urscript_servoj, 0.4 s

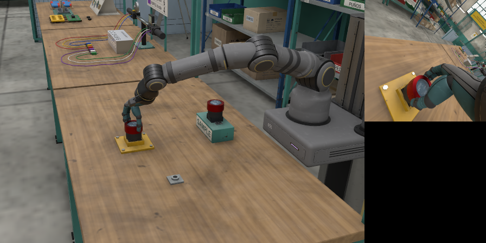R joints -18 64 -42 56 5 53 68, 645 -113 71, 0 1 -100, 35 -94 -1, 52, tips 14 6 105, 20 70 106, 5 71 106. Torso joints 574. Base. Camera 887 1089 653, -29 -86 -42, -95 31 2
servoj([-0.3125, 1.1086, -0.7415, 0.9853, 0.0786, 0.9215, 1.1837])
rq_move(92)
set_thumb([0.014, 0.006, 0.105])
set_index([0.020, 0.070, 0.106])
set_middle([0.005, 0.071, 0.106])
set_torso([0.574])
set_base([0.000, 0.000, 0.0000])

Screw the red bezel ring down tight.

servoj([-0.2208, 1.2983, -0.7912, 0.5968, 0.1123, 1.2939, 1.4643])
rq_move(138)
set_thumb([0.013, 0.023, 0.103])
set_index([0.019, 0.061, 0.105])
set_middle([0.005, 0.063, 0.104])
set_base([0.000, 0.000, 0.0004])
